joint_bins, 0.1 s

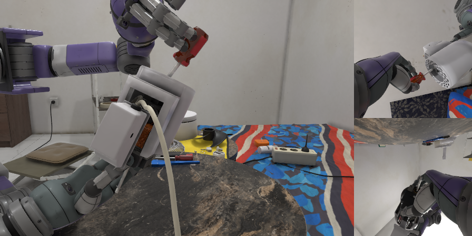R joints 83 1 -26 68 -52 53 -48, 702 109 241, 55 46 70, -41 88 -26, 75, tips 23 4 124, 21 95 126, 4 94 125, -12 93 121. L joints 140 45 -63 92 72 -59 -42, 752 163 401, 77 20 -61, -29 96 -5, 19, tips 16 -29 124, 23 -64 126, 6 -63 125, -10 -43 55. Torso joints 53. Camera 960 -124 375, -60 77 -23, 79 62 2

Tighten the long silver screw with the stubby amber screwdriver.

128 128 128 128 128 128 128 161 128 128 128 128 128 128 128 128 128 128 128 128 137 112 122 105 126 106 138 11 128 128 128 128 128 128 128 128 128 128 128 128 128
